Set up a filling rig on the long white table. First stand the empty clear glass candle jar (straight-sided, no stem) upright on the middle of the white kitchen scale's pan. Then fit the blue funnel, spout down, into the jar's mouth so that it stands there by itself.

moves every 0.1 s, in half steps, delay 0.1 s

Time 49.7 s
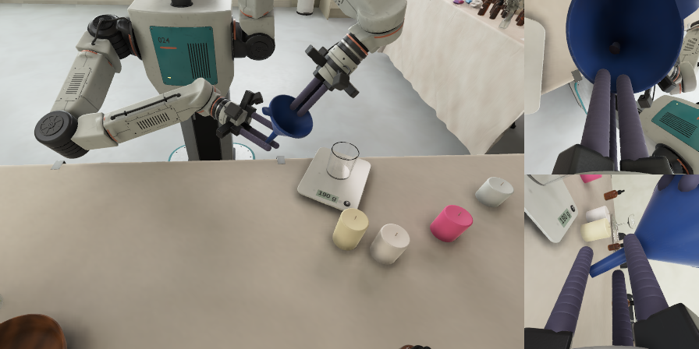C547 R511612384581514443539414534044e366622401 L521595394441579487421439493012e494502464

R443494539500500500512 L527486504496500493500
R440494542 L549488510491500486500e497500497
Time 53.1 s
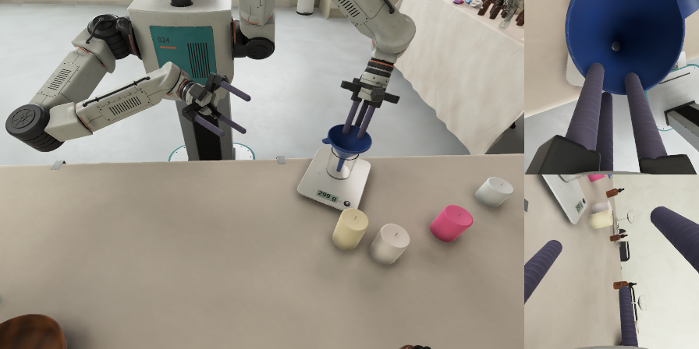C547 R487609401581514443539414534116e345621405 L565619403479591465402479503032e499509450

hold
L499492503
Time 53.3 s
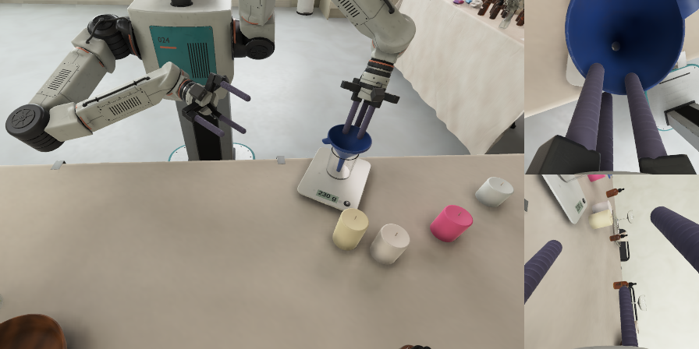C547 R487609401581514443539414534116e345621405 L565619403479591465402479503032e499509450

L502486506
L504472511
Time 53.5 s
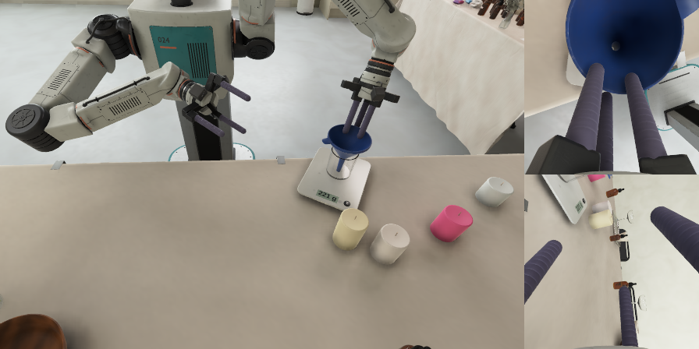C547 R487609401581514443539414534116e345621405 L565618403479591465402479503032e498508450

L507456517
L509444520500500500519e488490521
